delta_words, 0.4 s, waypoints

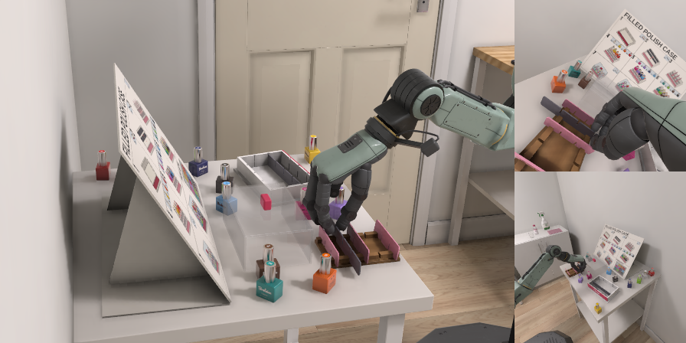R 147 595 1087, -7 100 -1, -97 -7 -23, 6, tips 20 44 148, 31 69 150, 9 69 150, -13 48 79. Base. Camera 632, 1 42 91, 100 -2 0

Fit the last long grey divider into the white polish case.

R down 2 tipaway 0t500500500i500500500m500499500r500500499 B500500500
